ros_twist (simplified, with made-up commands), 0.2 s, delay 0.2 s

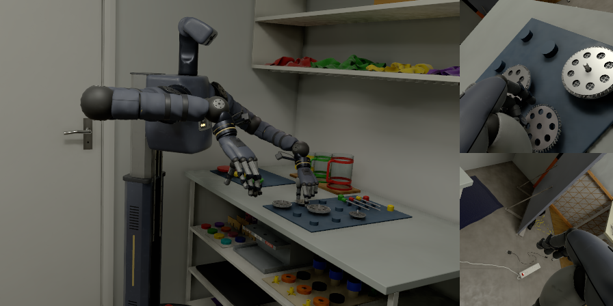R 399 -440 240, 0 0 -100, 87 -50 0, 96, tips 15 -12 123, 21 106 124, 4 106 125, -13 107 122, -28 104 102. L 471 248 25, 0 -1 -100, -50 87 -1, 52, tips 15 -1 124, 15 -93 125, 6 -43 74, -10 -40 66, -22 -39 59. Base. Camera 725 -1649 565, -28 94 -19, 95 30 5

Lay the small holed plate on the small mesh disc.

right_twist: {linear: {x: 0.000, y: 0.000, z: 0.000}, angular: {x: 0.00, y: 0.00, z: 0.00}}
right_gripper: {position: 0.096}
right_thumb: {thumb_x: 0.000, thumb_y: 0.000, thumb_z: 0.000}
right_index: {index_x: 0.000, index_y: 0.000, index_z: 0.000}
right_middle: {middle_x: 0.000, middle_y: 0.000, middle_z: 0.000}
right_ring: {ring_x: 0.000, ring_y: 0.000, ring_z: 0.000}
right_little: {little_x: 0.000, little_y: 0.000, little_z: 0.000}
left_twist: {linear: {x: 0.000, y: 0.000, z: 0.000}, angular: {x: 0.00, y: 0.00, z: 0.00}}
left_gripper: {position: 0.043}
left_thumb: {thumb_x: 0.000, thumb_y: -0.005, thumb_z: 0.000}
left_index: {index_x: 0.000, index_y: 0.010, index_z: 0.000}
left_middle: {middle_x: 0.000, middle_y: 0.000, middle_z: 0.000}
left_ring: {ring_x: 0.000, ring_y: 0.000, ring_z: 0.000}
left_little: {little_x: 0.000, little_y: 0.000, little_z: 0.000}
cmd_vel: {linear: {x: 0.000, y: 0.000}, angular: {z: 0.00}}
